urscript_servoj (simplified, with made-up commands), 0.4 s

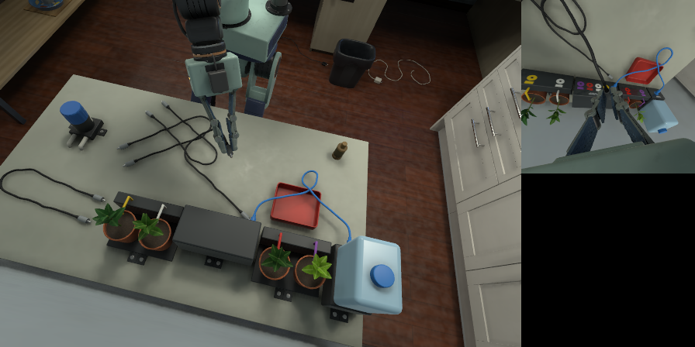R joints 23 17 47 124 -4 15 -19, 493 214 199, 38 34 -86, -66 75 0, 12. Torso joints 372. Base. Camera 790 371 703, -45 -10 -89, -37 93 8
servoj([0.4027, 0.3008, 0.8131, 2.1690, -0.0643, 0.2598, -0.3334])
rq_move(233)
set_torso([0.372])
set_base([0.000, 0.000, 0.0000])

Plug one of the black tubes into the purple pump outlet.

servoj([-0.2106, 0.3389, 0.1871, 2.1811, -0.2388, 0.1044, 0.1470])
rq_move(255)
set_base([0.000, 0.000, -0.0006])
